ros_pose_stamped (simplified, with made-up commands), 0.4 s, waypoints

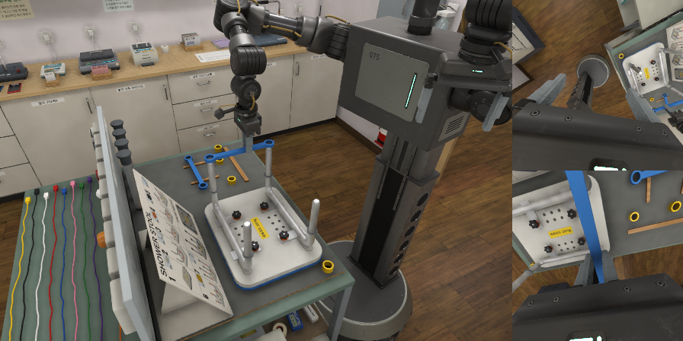R 466 -233 270, 0 0 -100, -16 -99 0, 17. L 302 280 557, 0 0 -100, 64 -76 0, 110. Base. Camera 937 552 876, -43 -67 -61, -84 54 -1
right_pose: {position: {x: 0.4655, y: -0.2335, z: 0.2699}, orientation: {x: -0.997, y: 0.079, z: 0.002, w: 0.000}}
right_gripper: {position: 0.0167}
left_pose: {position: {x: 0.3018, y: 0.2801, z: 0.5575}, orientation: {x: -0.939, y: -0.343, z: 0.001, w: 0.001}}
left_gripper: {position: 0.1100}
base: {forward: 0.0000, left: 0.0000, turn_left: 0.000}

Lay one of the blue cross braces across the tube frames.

right_pose: {position: {x: 0.4665, y: -0.2335, z: 0.2589}, orientation: {x: -0.997, y: 0.079, z: 0.002, w: 0.000}}
right_gripper: {position: 0.0000}
left_pose: {position: {x: 0.3017, y: 0.2809, z: 0.5573}, orientation: {x: -0.939, y: -0.343, z: 0.001, w: 0.001}}
